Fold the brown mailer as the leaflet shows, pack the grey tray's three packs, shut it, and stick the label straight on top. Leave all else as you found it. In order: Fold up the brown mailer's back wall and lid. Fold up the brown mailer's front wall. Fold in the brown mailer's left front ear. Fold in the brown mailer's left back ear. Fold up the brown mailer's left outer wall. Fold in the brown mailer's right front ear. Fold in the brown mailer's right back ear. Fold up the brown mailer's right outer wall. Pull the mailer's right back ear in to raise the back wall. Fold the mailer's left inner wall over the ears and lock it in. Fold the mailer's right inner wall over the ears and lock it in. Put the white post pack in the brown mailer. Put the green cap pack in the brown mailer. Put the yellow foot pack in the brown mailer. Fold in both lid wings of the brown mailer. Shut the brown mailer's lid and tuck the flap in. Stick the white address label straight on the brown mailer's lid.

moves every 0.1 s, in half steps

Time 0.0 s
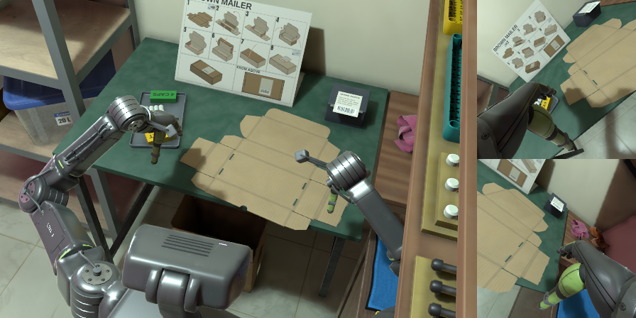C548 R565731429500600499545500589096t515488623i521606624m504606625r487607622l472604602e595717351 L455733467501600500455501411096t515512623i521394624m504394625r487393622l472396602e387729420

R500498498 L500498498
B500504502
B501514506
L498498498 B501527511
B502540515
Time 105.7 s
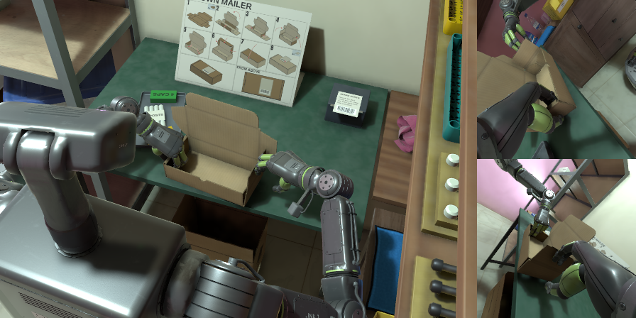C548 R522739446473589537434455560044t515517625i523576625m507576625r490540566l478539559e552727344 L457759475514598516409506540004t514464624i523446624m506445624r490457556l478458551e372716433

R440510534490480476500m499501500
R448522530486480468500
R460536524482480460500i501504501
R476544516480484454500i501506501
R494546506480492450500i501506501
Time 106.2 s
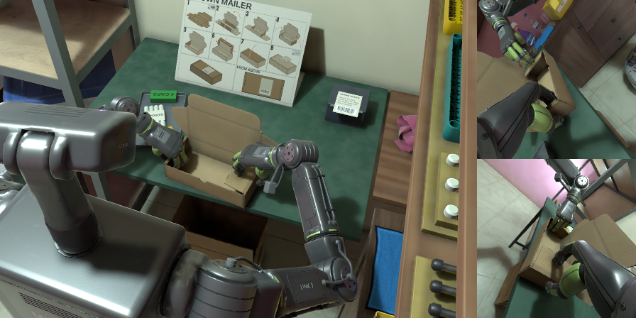C548 R511746453498598520414488550043t515517625i523574625m506577625r490540566l478539559e548721363 L457759475514598516409506540004t514465624i523446624m506445624r490456556l478458551e372716433

R506536500484498456500i501505501m501500500
R506518498492500476500i501503500
hold
hold
R498508502496502496500t500504500i500497500m500501501
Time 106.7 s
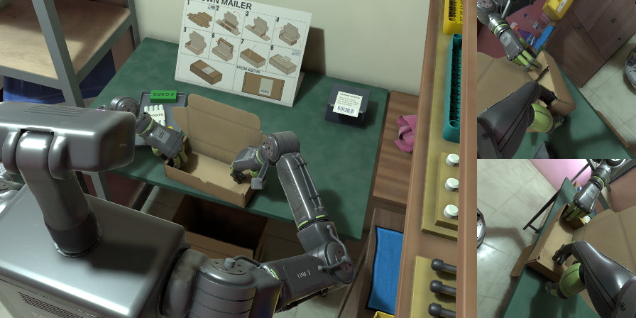C548 R512751453518598513413509549046t515517625i525579625m507577625r490540566l478539559e547719368 L457759475514598516409506540004t514465624i523446624m506445624r490456556l478458551e372716433

R494514506494502490500t500506500i499495500
R492516508494502490500i499498500
R494516510496502492500t500505500i499501500
R500514504t500504500
R504514498t500504500
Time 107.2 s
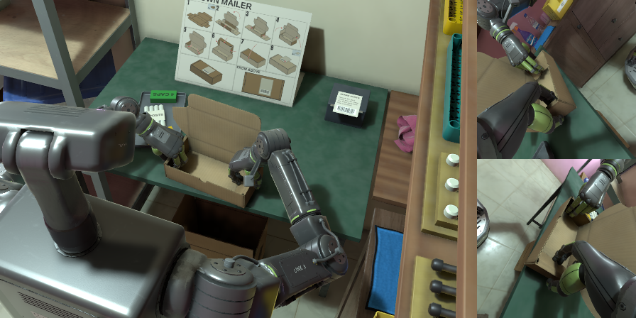C548 R511755455525597508415517550038t515524625i523578625m507578626r490540566l478539559e545718372 L457759475514598516409506540004t514465624i523446624m506445624r490456556l478458551e372716433

R508514496t500504500
R508512496t500504500
Rt500504500
Rt500504500
R502500498t499504500
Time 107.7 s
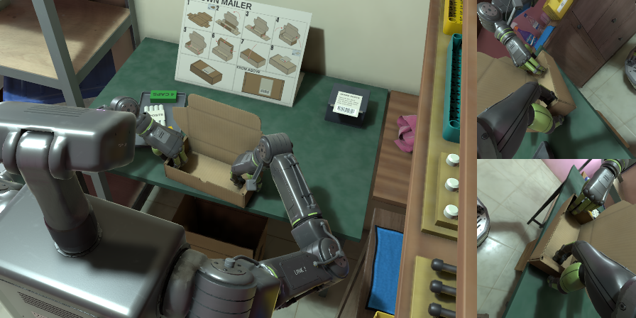C548 R513757455524597509415517550033t516530625i523578625m506578626r490540566l478539559e545719371 L457759475514598516409506540004t514465624i523446624m506445624r490456556l478458551e372716433

R502500498500500502500
R502500496504498510500t500504500
R504500496510494520500t500504500
R504500496514494526500t500504500
R504500496514494528500t500504500
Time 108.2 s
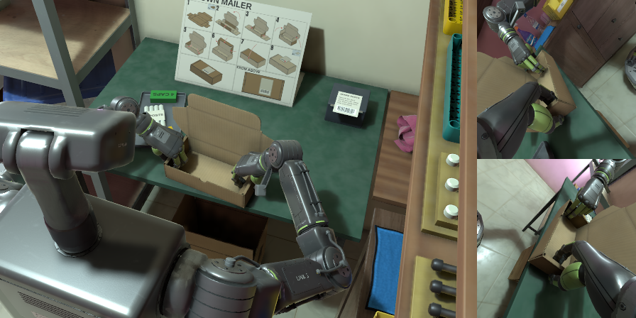C548 R513758454511598516412503548029t515535625i523579626m506579626r490540566l478539559e547722366 L457759475514598516409506540004t514465624i523446624m506445624r490456556l478458551e372716433

R504500496514494528500t501506498i500496500m500495499 Lt502480493i498508497m500505498
R502500498514494528500t502517493i500490499m500489497r500501498l501500498
R502500498514494526500t504527487i499485497m499484495r500500497
R500500498514494526500t504529486i499486497l501501497
R498500498514494528500t504528487i499489498m499489497r500500497
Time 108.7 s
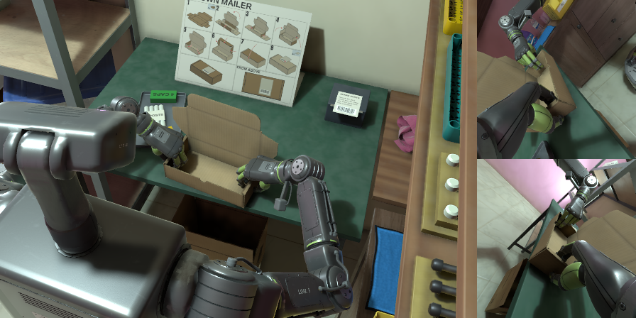C548 R514758454486595529413474542017t515539623i523571624m506571624r490540563l479539557e546726359 L456759475513598516409506540005t514465624i523446624m506445624r490456556l478458551e372716433

R496498500512494524500l500500498
R492498502502498502500i499490498m500490497r500500497l500500498
R488500504488504478500r500500497l500500498
R486506504482508466500l500501498
R486512504482508466500r499501497l500501498
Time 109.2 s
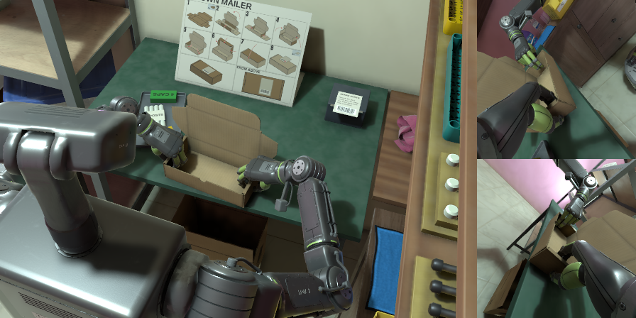C548 R514758454491596527412479543014t515541623i523570625m506570624r491540559l479540554e547725360 L456759475513598516409506540005t514465624i523446624m506445624r490457556l478458551e372716433

R490516500488504478500
hold
Rt503527486m500493499r500501499l500501498
hold
R496514498496500500500
R496510498502498510500
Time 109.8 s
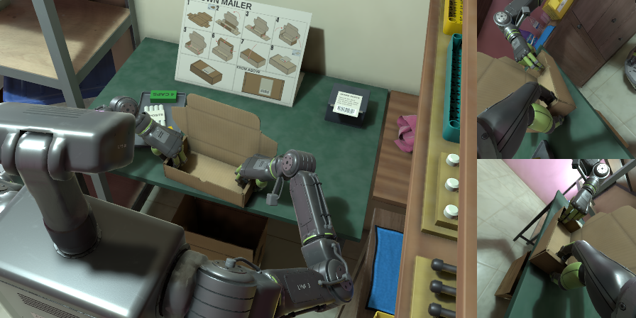C548 R514758454499597523412488545014t515540623i523570624m506570623r490542557l478542551e547724362 L456759475513598516409506540005t514465624i523446624m506445624r490457556l478458551e372716433

R498504496508494522500
R498502496512492528500
R498502498514494530500
R496502498514494530500m500492497r500501498
R494500498512494526500
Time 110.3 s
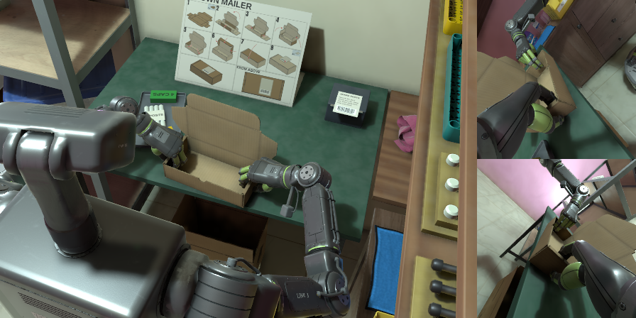C548 R515758454476591534415463538014t515541623i523570625m506570625r490543557l478542551e545728357 L456759475513598516409506540005t514465624i522446624m506445624r490457556l478458551e372716432

R490498500498498500500t503525488
R486498504484506472500
R484504504476508460500t503526488i499490497m499490497
R484514504476508460500t503525488
R488518502484506474500
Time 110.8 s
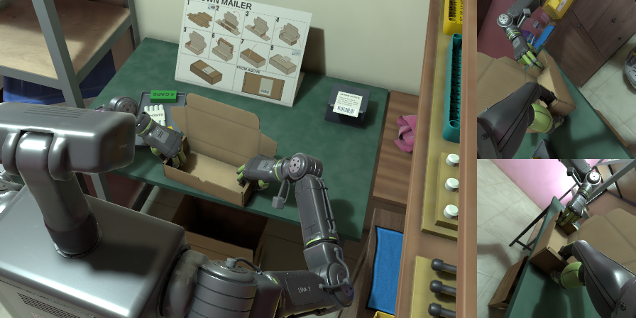C548 R514758454495597525412484545010t515544623i523569624m506569624r490543553l478542550e547724361 L456759475513598516408506540005t514465624i522446624m506445624r490457556l478459551e372716433

Rt504525487m500488496
Rt504526487i499490498 Lt503479492i499507497m500504499
R492520496494498496500
hold
hold
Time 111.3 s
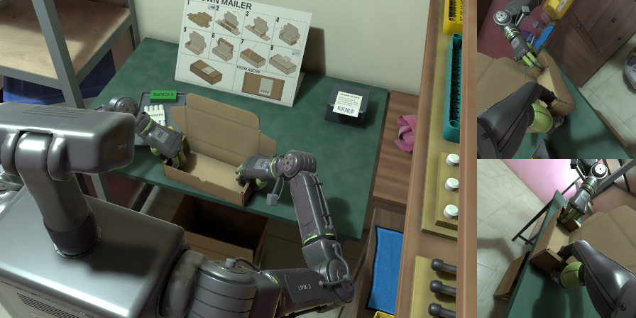C548 R514758455499597524412488546010t515543623i523568624m507569624r490543553l478542550e548723361 L456759475513598516408506540004t514465624i523446624m507445625r490457556l478459551e372716432

R494514496500494508500
R496510494506492522500
R496506494508492526500
R496504496510492528500
R496504498512492530500
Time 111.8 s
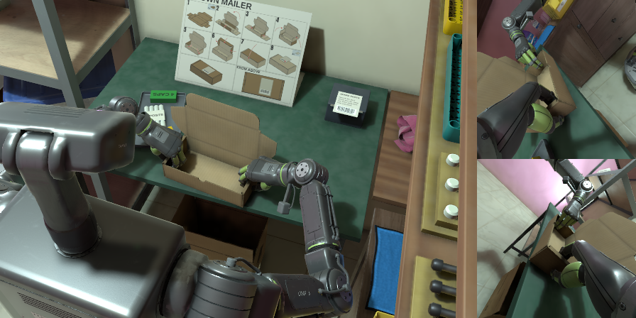C548 R515758454481593532414468540005t515545622i523565624m507566623r490543555l478542550e546727358 L456759475513598516408506540005t514465624i523446624m507446625r490457556l478458551e372716432

R494502500514492530500m499492497 Lt503480493m499506496
R492500500516492530500
R492498500514494526500t504523488
R488496502500498502500
R484494502488502478500t504523488i499489497
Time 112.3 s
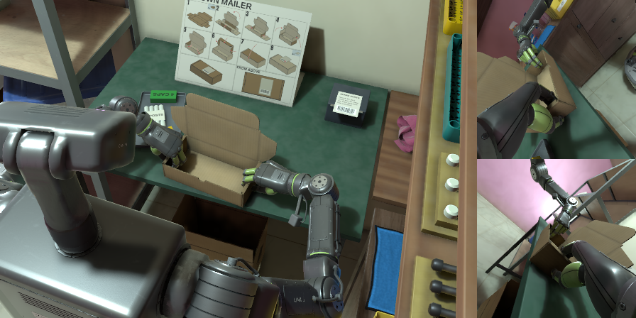C548 R515759454464585539420451534006t514546622i523567624m506567624r490543555l478542550e543730356 L456759475513598516408506540004t514466624i523447624m506446624r490457556l478458551e372716432

R484494502482504466500
R484496504480506464500
R484504504480508462500i500493498m500491496
R484512502482508464500t504523489i499491498m500489496
R486516500486504478500i499491498
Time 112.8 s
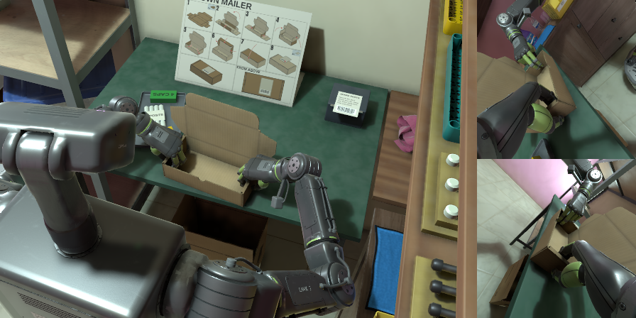C548 R515758454497597525412485545004t515547622i523565624m506566624r490543553l478542550e548724361 L455759475513598516408506540005t514466624i523447624m506446624r490457556l478458551e372716432

R488518500492500490500t504524488e500492512
R490518498e500496508
hold
Rr499500501
R490522498t502512495i500496499m500495498r500500501
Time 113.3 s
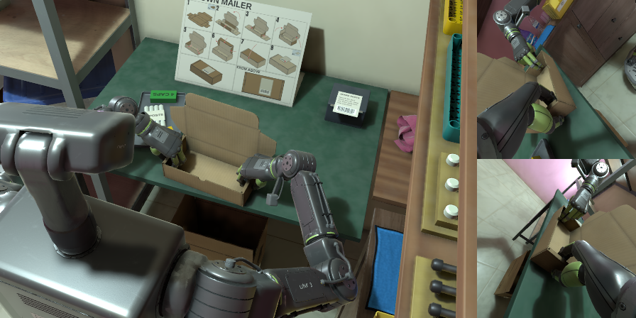C548 R514758454500597524412489546004t514546623i523565624m506566624r490543553l478542550e549722361 L455759475513598516408506540005t514466624i523447624m506446624r490457556l478458551e372716432

R490530498492498496500t500499500i500501500m500501500r500500499
R492536498r500501500
R492544496490500494500
R494546494490500494500i500499500m500499500r500500501
Ri500496500m500496500
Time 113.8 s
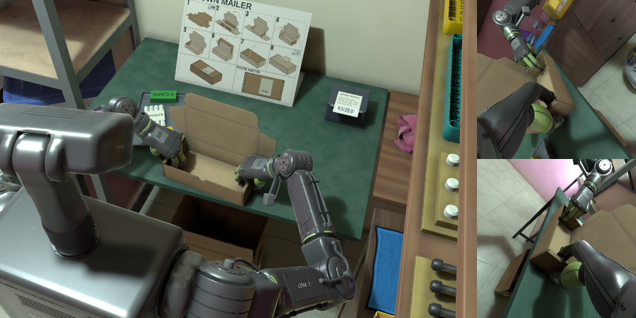C548 R514758455503597525412491546010t514541624i523565624m506566624r491543551l478542550e548722362 L455759475513598516408506540005t514466624i523447624m506446624r490457556l478458551e372716432

Ri500493500m500494500
Rt501505498i500493500m500494500
Rt501507498
R498544492i499495499m500496499
Rt501509497i499495498m500496499r499501503
Ri499494498m499495499
Rt501510496m499495498r499501504
Rt501511496i499493498m499494498
Rt501512496
Ri499492497r499502505
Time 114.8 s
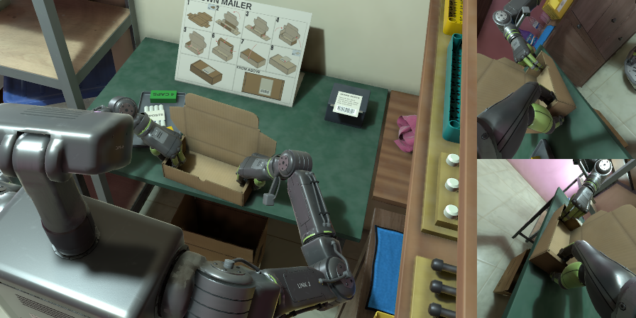C548 R514758455503597525412490546005t514541624i523560625m506562625r491542551l478542550e548722362 L455759475513598516408506540005t514466624i523447624m506446624r490457556l478458551e372716432

Rt501513495i499491497m500493497
Rt501514495r499502506
Rt501515494i499490496m500492496
Rt502515494r499502506
Rt502515494i499489496m499491496r499502507
Rt502516494i498489496
Ri498488495m499490496
Rt502517493r499502507
Rt502517493i498487495m500489495r499502508
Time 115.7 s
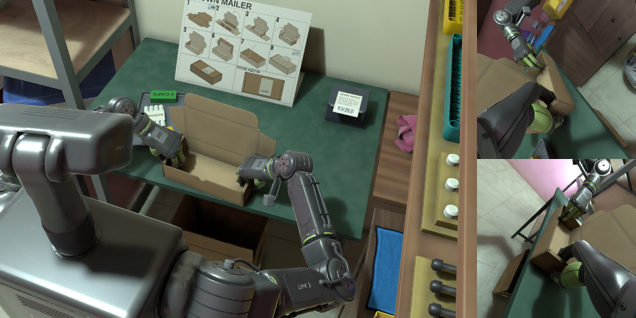C548 R514758455502597526412490547004t514542624i523561624m506562625r490543552l478542551e548723362 L455759475513598516408506540005t514466624i523447624m506446624r490457556l478458551e372716432

Rt502518493i498486495
Rt502518492i498486494r499503507
Rt503520491m499490495r499502505
Rt503521491i498487494m499490495r500501504
Rt504522491r500501502
Ri498486495m499490496r500500501
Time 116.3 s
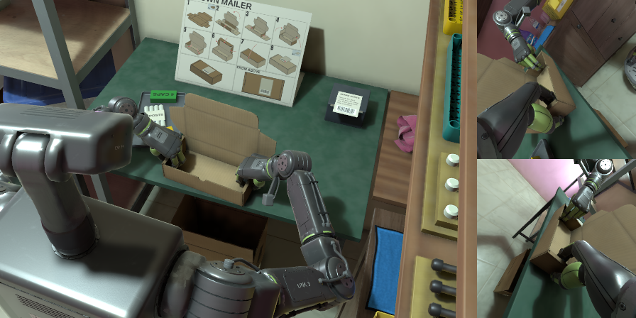C548 R513759455503597525412491546004t513540624i523558624m507560623r490545558l478542551e548722362 L455759474513598516408506540004t514466624i523447624m506446624r490457556l478458551e372716432

Rt504523490
Rt504524490r500499500
Rt505525489i498486494
Rt505526489m499490496r501499500
Rt505527488r501498499
Rt505528487
Rt506529487i497487494r500498499
Rt506530486r500498498
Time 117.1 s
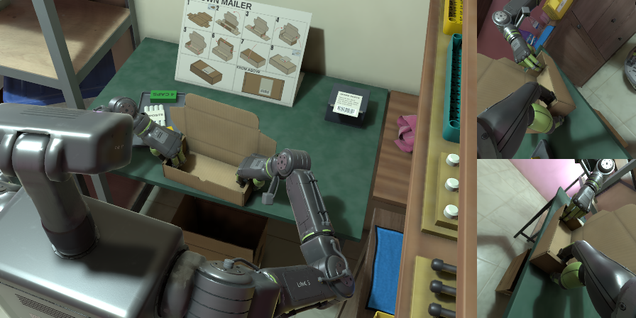C548 R513759455504597524412492546003t513540624i523557623m506559623r490544557l478542550e548722363 L455759474513598516409506540004t514466624i523447624m506446624r490457556l478458551e372716432

Rt506531485
Rr500498497
Rm500492496
Rt507532484
R502538492t505517494i501499500m500498500r500495509l501497509 L504512498
R502528492t504514495i501501500r500496508l501498508 L504508498
R502516492t504517494i501498500m499496499r500499505l501499504 L504500498t503481494i499506498m500505498
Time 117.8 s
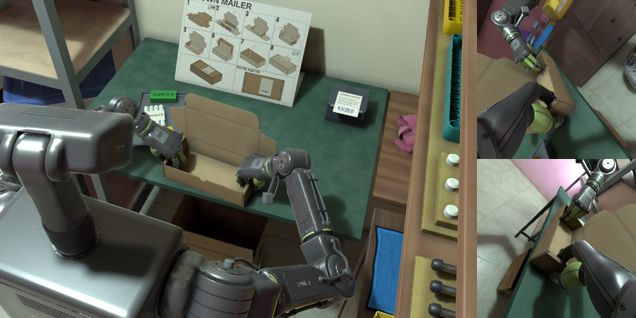C548 R513758455504597523411493546005t513540624i523559624m506560624r490540559l479539557e548722363 L455759474513598516409506540005t514465624i523446624m506446624r490457556l478458551e372716433

R500504494t504518493i500496499r500502500l501501498 L504494498
R498496496 L504490498t503482494
R498494496m500494497r500501498l500500498 L502490496t502483494m499506497
Rr499501498l500500498 Li499508497
Lt502484494
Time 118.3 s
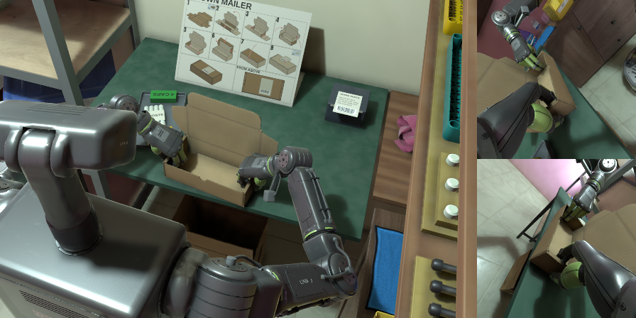C548 R514758454504598520412494546005t514540624i523560624m506560624r490542558l479540554e549721363 L456758474513598515409506540005t514465624i523446625m506445625r490457556l478458551e372716433

R496496498t503517494m500494498r499501498l500501498 Lt502486495i499507497
Lt502484494 B501499501
B507495503
Rl500501498 B518488508
B530480513
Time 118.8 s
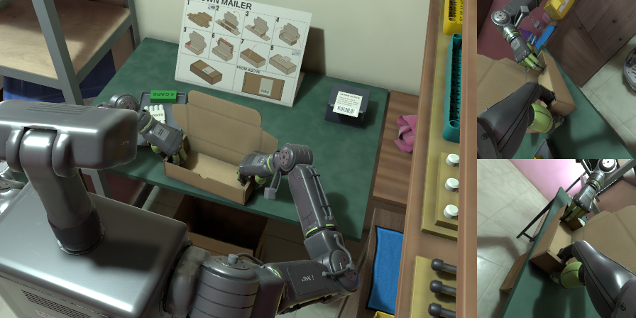C548 R515757457504598520411494545005t514540624i523560624m507561625r490543556l478541552e552721367 L457758476513598515408506539005t514465624i523446624m506445625r490457556l478458551e374716434

B539473518
B545469520
B547467521
L500496498 B547468521
B543471520
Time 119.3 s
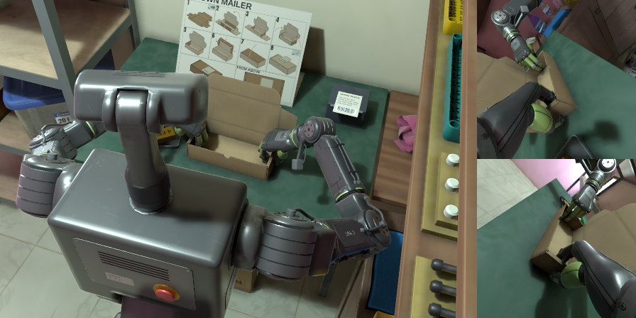C548 R531758481501598520408494538005t514540624i523560624m507560624r489543556l478542551e573721393 L472758496511598516405506532005t514465624i523446624m506445624r490457556l478458551e391716447

B536476517
B526482512
B514490507
hold
hold
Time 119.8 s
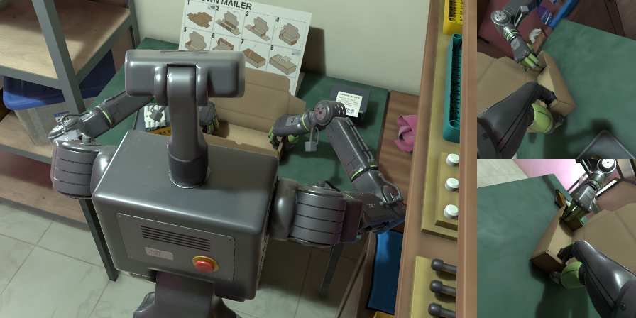C548 R537758493501598520406494535005t514540624i523560624m507560624r489543556l478542551e583721406 L477758505510598516404506528005t514465624i523446624m506445624r490457556l478458551e398716453

hold
hold
hold
hold
hold
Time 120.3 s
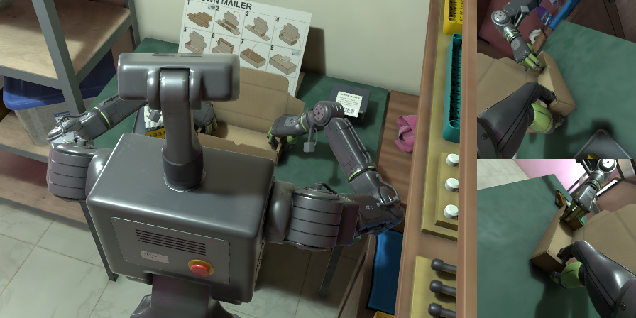C548 R537758492501598520406494535005t514540624i523560624m507560625r489543556l478542551e583721406 L477758505511598516404506528005t514465624i523446624m506445624r490457556l478458551e399716453

hold
hold
Rt502517493
Rt501509497i500497499m500497499 Lt501491498i499504499m500504498
R496498500502498502500t500501500i500499500m500499500 L502498500500500498500t500499500i500501500m500501500
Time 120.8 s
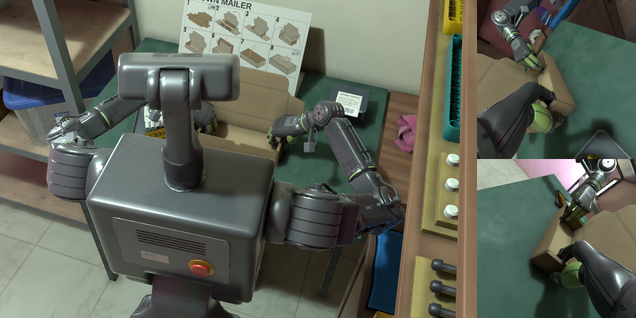C548 R537758492501598520406494535005t514540624i523560624m507560625r489543556l478542551e583721406 L477758505511598516404506528005t514465624i523446625m506445624r490457556l478458551e399716453

R496496502502498504500t500498500i500502500m500502500 L500496502500500496500t500502500i500498500m500498500
R496496500502498506500t500497500i500504500m500504500 L498496504500500494500t500503500i500496500m500495500
R496488500t501488499i500510500m500510500r500499502l500499501 L498476504t500507499i500489500m500489500r500501502l500501501
R500472500t501486499i500509501m500508501r501497503l501498504 L498436500498498498500t501521499i500478501m500479501r500503503l500501503
R502456498t501489500i500504501m500503501r500498506l501497504 L498414500496486500500t501531499i500471501m500469501r500502506
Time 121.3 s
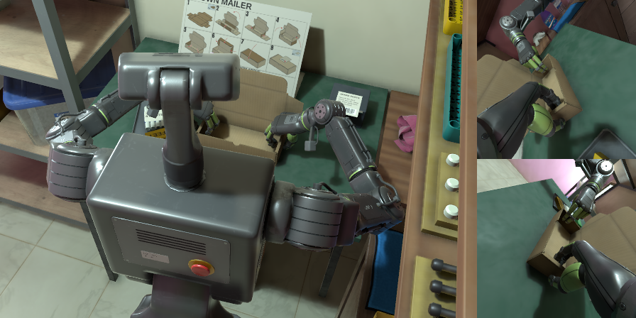C548 R536755493497598521406490533025t514529624i523568625m507569625r490542558l478541552e583721407 L477751506514598516404510527027t514476624i523434625m506434625r490458558l478459552e398714454

R502450496t501496500r500500505l501499505 L494430500494462502500t501531500i500470501m500467501r500500504l501501506
R502452496498504502500r500500503 L490452502492444502500t500518500i500480500m500478500r500500503l501500504
R508454494498508502500r500500502l501500503 L488472504490438500500t500508500i500487499r500500502l500500503
R514458490498512504500r500500502l501499502 L488484504488438500500m500497499r500500502l500500502
R522462484498520506500r500500502l500500502 L490490504488438500500r500500502
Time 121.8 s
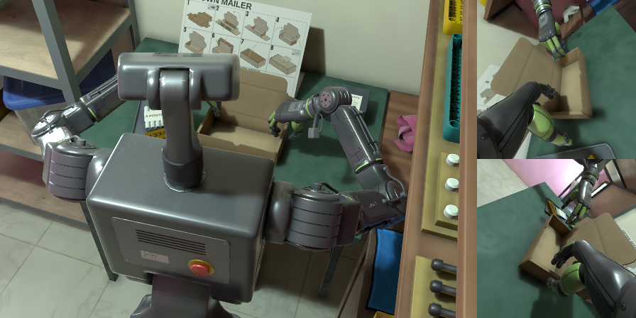C548 R537742492497598521408489538028t515525624i523568625m507568626r490541563l479539558e586717407 L474740507506599512403509479089t515506624i524402625m506401626r490459563l478460558e391711452

R526468482496524506500r500500502 L490492504490440502500r500500502
R530476480496526506500l500500501 L486496506490440502500r500500502
R530482480496526506500r500499501 L474500512488440502500l501501501
R530484480496526508500 L458504520488446502500r500501501
R528484480496526508500 L440510528490470502500
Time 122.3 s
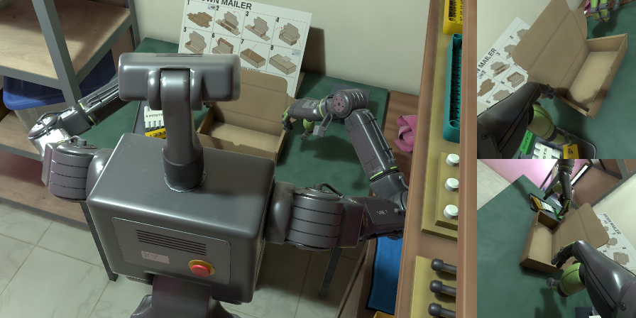C548 R545736486495598518421485560028t515525624i523568625m507568626r490540566l478539559e592716398 L467740510500600503428502430090t515506624i524401625m506401625r490459566l479461559e389711451

R528486480496526508500 L424520537492512502500
R528486480496526506500 L418524543496544500500
R528486480496526506500 L416526545500556500500
R528486482496526508500 L418526543500560500500
R530488480494528508500 L418524543500564500500
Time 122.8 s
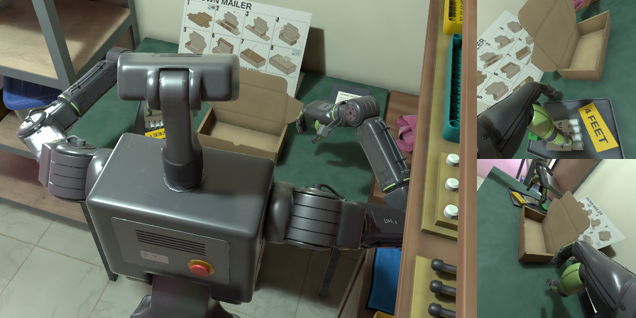C548 R553733481491598516440482578028t515525624i523568625m507568626r490540566l478539559e597715389 L445747521499600499409499459090t515506624i524401625m506401625r490460566l479461560e385707450

R526488484496522506500 L436518535502552498500
R512494490498510502500 L468508514502526500500
hold
hold
hold
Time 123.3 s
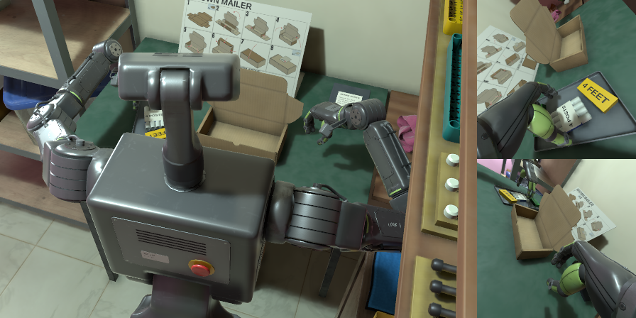C548 R557731479490598515449482584028t515525624i523568625m507568626r490540566l478539559e599713386 L437749526500600500402500482090t515506624i524401625m506401625r490460566l479461560e390705454

hold
hold
L500496496
R500498496 L498496496
hold
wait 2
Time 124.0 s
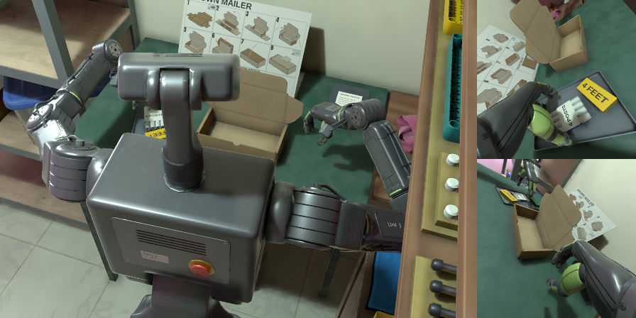C548 R557731479490598515449482584028t515525624i523568625m507568626r490540566l478539559e599713385 L436749526499600500402499481090t515506624i524401625m506401625r490460566l479461560e389705454

L502526496500504498500t500495500i500505500m500505500
L502552496500506498500
L502550496500504500500i500505500m500505500
L500530498t500496500i500505500m500505500
L500514498t500495500i500505500m500505500
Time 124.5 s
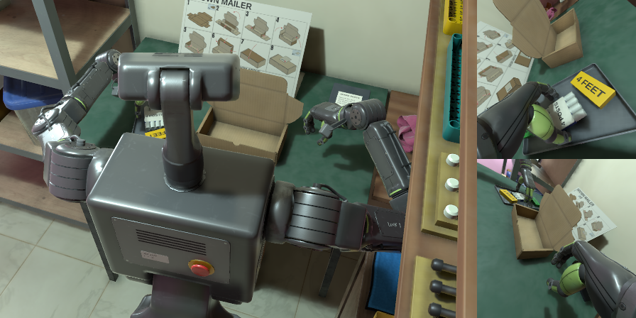C548 R557732479490598515449483584028t515525624i523568625m507568626r490540566l478539559e599713385 L437759526500600500401500484078t515500625i523407625m506407625r490460566l479461560e392708454

Li500505500m500505500
Lt500496500i500505500m500505500
Lt500496500i500505500m500505500
Lt500496500i500505500m500505500
Lt500496500i500505500m500505500
